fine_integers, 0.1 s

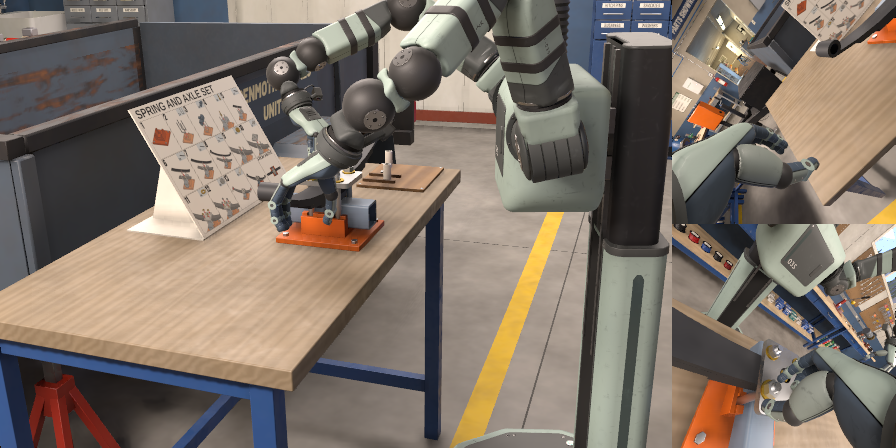R 478 -139 943, -2 2 -100, -69 72 3, 16, tips 13 19 104, 13 59 106, 5 37 62, -8 34 55. L 434 380 998, 0 0 -100, -97 25 0, 40, tips 37 -22 103, 17 -75 105, 6 -75 107, -11 -74 102. Base. Camera 278 1467 1388, 10 -94 -34, -99 -10 -3
47811,-13863,94259,11693,-29036,-485,1636,1263,1896,10448,1251,5911,10564,541,3673,6226,-813,3394,5521,43350,38047,99769,19214,-24827,65,4006,3660,-2198,10298,1657,-7476,10522,568,-7452,10676,-1128,-7407,10249,0,0,0

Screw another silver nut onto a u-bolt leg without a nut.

47640,-13857,94208,13183,-28355,-465,1621,1294,1886,10446,1237,5878,10562,538,3683,6248,-815,3394,5501,43327,38081,99769,19216,-24835,59,3992,3667,-2193,10295,1625,-7401,10512,605,-7361,10660,-1119,-7472,10255,0,-5,-3
